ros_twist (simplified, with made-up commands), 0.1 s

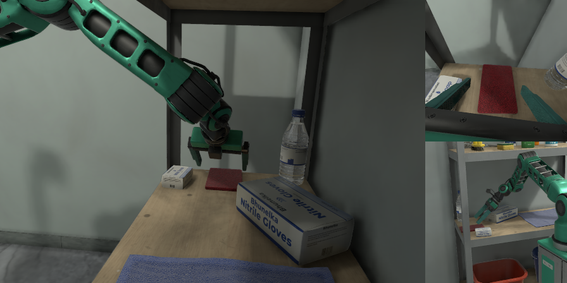R 427 -836 69, 70 -18 -69, -25 -97 0, 128. Camera -381 -747 347, 97 -7 -25, -6 -100 4

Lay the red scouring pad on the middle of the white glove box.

twist: {linear: {x: 0.059, y: -0.040, z: -0.069}, angular: {x: 0.03, y: 0.18, z: 0.28}}
gripper: {position: 0.128}
